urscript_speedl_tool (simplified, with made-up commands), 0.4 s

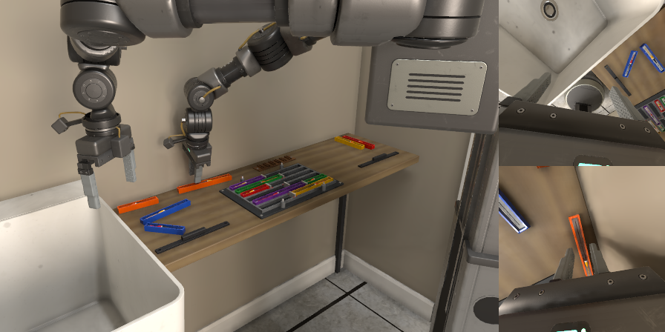R -183 551 1177, -14 96 25, -48 -29 83, 30. L -282 372 739, 0 100 0, 33 0 94, 110. Base. Camera 597, -1 41 91, 100 2 0

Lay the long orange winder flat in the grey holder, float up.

right: speedl(in_tool([0.001, 0.000, 0.017, 0.00, 0.00, 0.00]), a=5)
right: rq_move(185)
left: speedl(in_tool([0.000, 0.000, 0.000, 0.00, 0.00, 0.00]), a=5)
left: rq_move(0)
set_base([0.000, 0.000, 0.000])
